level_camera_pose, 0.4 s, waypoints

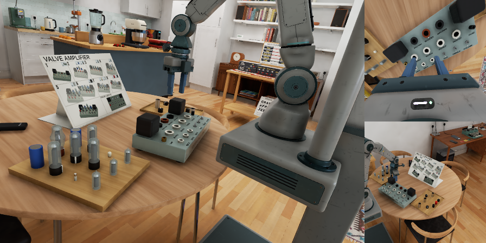R 1 191 823, 0 100 0, 71 0 70, 48. Base. Camera 1128, 5 35 93, 99 -13 0
R500548456500600500571500570048 B500500500

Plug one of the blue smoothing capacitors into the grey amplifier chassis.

R468556439500600500574500567048
